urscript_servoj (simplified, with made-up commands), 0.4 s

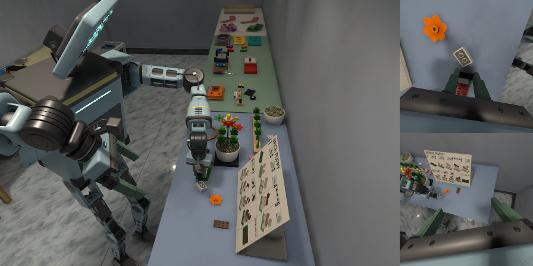R joints -16 142 35 88 -31 55 -24, 528 -245 1324, 40 41 -82, 71 -70 0, 110. L joints 94 34 -113 95 -98 64 -15, 448 181 854, -1 0 -100, -98 -20 1, 31. Torso joints 506. Base. Camera 855 -510 1753, -39 67 -63, 88 47 -3
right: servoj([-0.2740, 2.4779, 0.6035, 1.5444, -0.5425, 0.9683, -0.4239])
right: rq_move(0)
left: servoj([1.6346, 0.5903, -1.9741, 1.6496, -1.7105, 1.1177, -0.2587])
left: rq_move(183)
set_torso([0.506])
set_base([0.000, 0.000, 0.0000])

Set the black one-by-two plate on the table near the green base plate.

right: servoj([-0.2773, 2.4790, 0.6036, 1.5432, -0.5421, 0.9677, -0.4247])
left: servoj([1.6310, 0.5912, -1.9751, 1.6465, -1.7111, 1.1151, -0.2616])
left: rq_move(255)
set_base([0.000, 0.000, 0.0002])
